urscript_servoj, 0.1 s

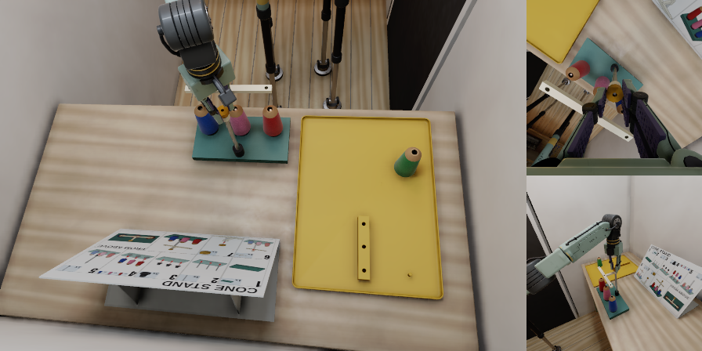R joints 65 122 -84 67 118 -107 159, 726 -244 253, 0 0 -100, 49 -87 0, 23. Torso joints 618. Base. Camera 1160 -118 938, -36 -7 -93, 8 99 -11
servoj([1.1381, 2.1212, -1.4583, 1.1736, 2.0594, -1.8637, 2.7736])
rq_move(206)
set_torso([0.618])
set_base([0.000, 0.000, 0.0000])

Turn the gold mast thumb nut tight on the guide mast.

servoj([1.1348, 2.1220, -1.4614, 1.1705, 2.0555, -1.8614, 2.7787])
rq_move(254)
